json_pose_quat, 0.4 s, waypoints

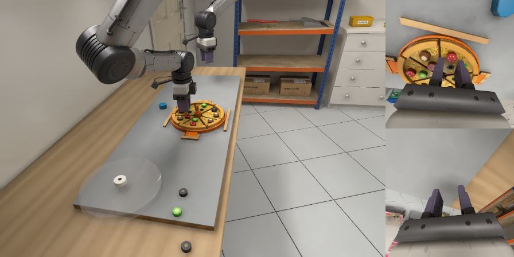R 208 -341 127, 0 0 -100, 64 -77 0, 35. L 214 17 59, 0 0 -100, 9 -100 0, 26. Base. Camera -70 800 495, 26 -80 -54, -96 -27 -6
{"right": {"position": [0.208, -0.341, 0.127], "rotation": [0.001, -0.939, -0.343, 0.002], "gripper": 0.035}, "left": {"position": [0.214, 0.017, 0.059], "rotation": [0.001, 0.999, 0.044, 0.002], "gripper": 0.026}, "base": [0.000, 0.000, 0.000]}

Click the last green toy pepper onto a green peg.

{"right": {"position": [0.208, -0.341, 0.126]}, "left": {"position": [0.173, 0.156, 0.074], "rotation": [0.002, 0.999, -0.040, 0.001], "gripper": 0.034}}
